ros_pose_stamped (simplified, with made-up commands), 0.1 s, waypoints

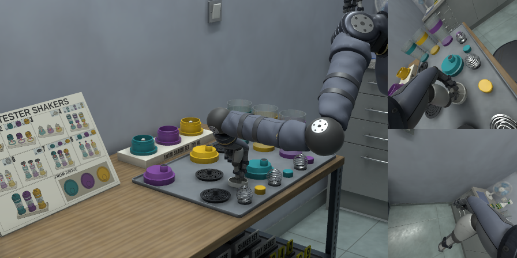R 588 -31 449, 0 0 -100, 100 0 0, 96, tips 15 -12 123, 21 106 124, 4 106 125, -13 107 122, -28 104 102. L 178 509 39, 0 0 -100, -77 64 0, 2, tips 16 -38 124, 24 -53 125, 6 -58 125, -10 -40 58, -21 -40 53. Base. Camera -1439 1007 738, 93 -21 -31, -22 -98 0
right_pose: {position: {x: 0.5885, y: -0.0308, z: 0.4489}, orientation: {x: 0.707, y: 0.707, z: 0.000, w: 0.000}}
right_gripper: {position: 0.0960}
right_thumb: {thumb_x: 0.0149, thumb_y: -0.0120, thumb_z: 0.1231}
right_index: {index_x: 0.0211, index_y: 0.1056, index_z: 0.1242}
right_middle: {middle_x: 0.0039, middle_y: 0.1063, middle_z: 0.1253}
right_ring: {ring_x: -0.0125, ring_y: 0.1067, ring_z: 0.1216}
right_little: {little_x: -0.0282, little_y: 0.1044, little_z: 0.1022}
left_pose: {position: {x: 0.1780, y: 0.5087, z: 0.0394}, orientation: {x: 0.423, y: -0.906, z: -0.001, w: 0.001}}
left_gripper: {position: 0.0022}
left_thumb: {thumb_x: 0.0158, thumb_y: -0.0384, thumb_z: 0.1236}
left_index: {index_x: 0.0236, index_y: -0.0530, index_z: 0.1250}
left_middle: {middle_x: 0.0064, middle_y: -0.0581, middle_z: 0.1248}
left_ring: {ring_x: -0.0096, ring_y: -0.0404, ring_z: 0.0582}
left_little: {little_x: -0.0211, little_y: -0.0397, little_z: 0.0530}
base: {forward: 0.0000, left: 0.0000, turn_left: 0.000}

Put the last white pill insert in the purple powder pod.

right_pose: {position: {x: 0.5888, y: -0.0312, z: 0.4491}, orientation: {x: 0.707, y: 0.707, z: 0.000, w: 0.000}}
left_pose: {position: {x: 0.1991, y: 0.5175, z: 0.0808}, orientation: {x: 0.423, y: -0.906, z: -0.001, w: 0.001}}
left_gripper: {position: 0.0006}
left_thumb: {thumb_x: 0.0175, thumb_y: -0.0553, thumb_z: 0.1172}
left_index: {index_x: 0.0215, index_y: -0.0446, index_z: 0.1216}
left_middle: {middle_x: 0.0058, middle_y: -0.0472, middle_z: 0.1198}
left_ring: {ring_x: -0.0096, ring_y: -0.0415, ring_z: 0.0565}
left_little: {little_x: -0.0211, little_y: -0.0406, little_z: 0.0512}
base: {forward: 0.0000, left: 0.0001, turn_left: 0.000}
